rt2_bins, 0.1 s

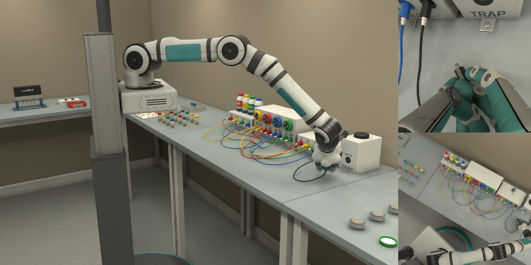R 691 -270 38, 38 53 -76, -44 -62 -65, 16, tips 0 29 95, 13 -3 149, -1 -6 133, 7 -11 114, -13 -4 149. Base. Camera -125 -1477 578, 25 93 -27, 96 -27 -3

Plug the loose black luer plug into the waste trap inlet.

0 123 134 128 128 129 141 225 128 128 128 128 128 128 128 128 128 128 128 128 128 128 128 128 128 128
